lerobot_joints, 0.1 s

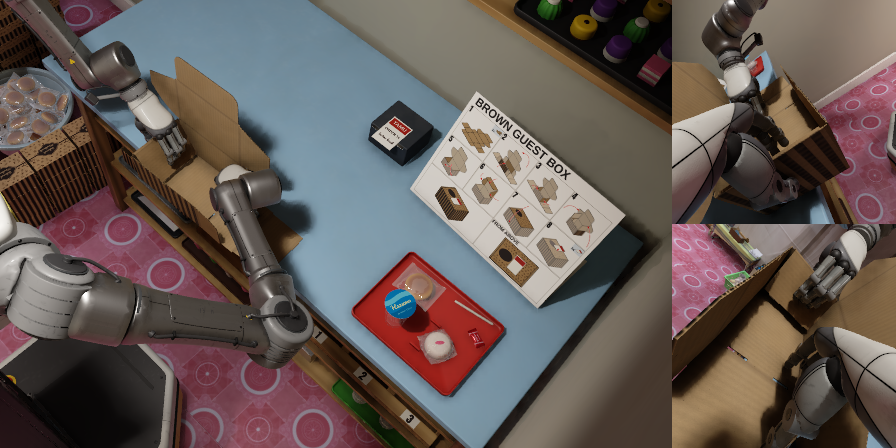R joints 42 45 -63 108 64 -46 -28, 574 -81 815, 18 3 -98, 4 100 3, 68, tips 9 -9 133, 17 103 137, 6 47 80, -11 43 71. L joints 85 56 -128 108 16 9 51, 524 127 859, 0 -7 -100, -7 99 -7, 41, tips 15 -29 133, 24 -93 136, 7 -80 135, -11 -85 131. Torso joints 772. Base. Camera 14 -765 2213, 42 29 -86, 67 -73 8
{"right_j1.pos": 42.0, "right_j2.pos": 44.9, "right_j3.pos": -63.4, "right_j4.pos": 107.9, "right_j5.pos": 64.4, "right_j6.pos": -45.8, "right_j7.pos": -27.8, "right_grip.pos": 66, "right_thumb_x.pos": 8.8, "right_thumb_y.pos": -9.4, "right_thumb_z.pos": 133.2, "right_index_x.pos": 16.8, "right_index_y.pos": 102.8, "right_index_z.pos": 136.6, "right_middle_x.pos": 6.5, "right_middle_y.pos": 46.8, "right_middle_z.pos": 80.3, "right_ring_x.pos": -10.7, "right_ring_y.pos": 43.1, "right_ring_z.pos": 71.3, "left_j1.pos": 84.6, "left_j2.pos": 55.5, "left_j3.pos": -128.4, "left_j4.pos": 108.0, "left_j5.pos": 15.6, "left_j6.pos": 9.4, "left_j7.pos": 50.8, "left_grip.pos": 39, "left_thumb_x.pos": 15.2, "left_thumb_y.pos": -29.4, "left_thumb_z.pos": 133.0, "left_index_x.pos": 24.1, "left_index_y.pos": -92.6, "left_index_z.pos": 135.8, "left_middle_x.pos": 6.5, "left_middle_y.pos": -80.4, "left_middle_z.pos": 134.8, "left_ring_x.pos": -11.0, "left_ring_y.pos": -84.7, "left_ring_z.pos": 131.3, "t1.pos": 771.5, "forward.pos": 0.0, "left.pos": 0.0, "turn_left.pos": 0.0}

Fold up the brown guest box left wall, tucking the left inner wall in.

{"right_j1.pos": 41.9, "right_j2.pos": 44.5, "right_j3.pos": -63.9, "right_j4.pos": 107.1, "right_j5.pos": 63.9, "right_j6.pos": -46.2, "right_j7.pos": -27.7, "right_grip.pos": 66, "right_thumb_x.pos": 9.3, "right_thumb_y.pos": -9.8, "right_thumb_z.pos": 133.2, "right_index_x.pos": 16.8, "right_index_y.pos": 101.8, "right_index_z.pos": 136.6, "right_middle_x.pos": 6.6, "right_middle_y.pos": 46.8, "right_middle_z.pos": 80.8, "right_ring_x.pos": -10.7, "right_ring_y.pos": 43.0, "right_ring_z.pos": 71.3, "left_j1.pos": 86.0, "left_j2.pos": 55.1, "left_j3.pos": -130.0, "left_j4.pos": 108.3, "left_j5.pos": 15.6, "left_j6.pos": 8.7, "left_j7.pos": 51.4, "left_grip.pos": 26, "left_thumb_x.pos": 15.2, "left_thumb_y.pos": -39.4, "left_thumb_z.pos": 131.1, "left_index_x.pos": 24.2, "left_index_y.pos": -87.6, "left_index_z.pos": 135.8, "left_middle_x.pos": 6.5, "left_middle_y.pos": -74.4, "left_middle_z.pos": 134.8, "left_ring_x.pos": -11.0, "left_ring_y.pos": -83.0, "left_ring_z.pos": 131.3, "t1.pos": 771.1, "forward.pos": 0.0, "left.pos": 0.0, "turn_left.pos": 0.0}
